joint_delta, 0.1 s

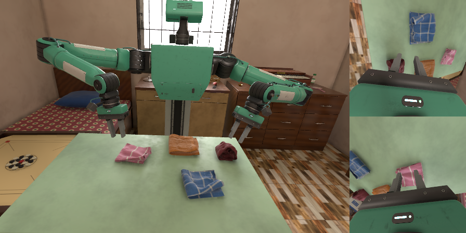R joints 110 62 -117 124 -88 66 -105, 486 -258 934, 9 15 -98, -25 -95 -17, 35. L joints 53 65 -54 128 81 -75 52, 483 227 936, 19 -39 -90, -12 -92 37, 35. Torso joints 605. Base. Camera 1165 -44 1320, -92 2 -40, 0 100 4

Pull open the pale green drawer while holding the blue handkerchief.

R484449511479504492508500 L499500500498502501497500 B500500500
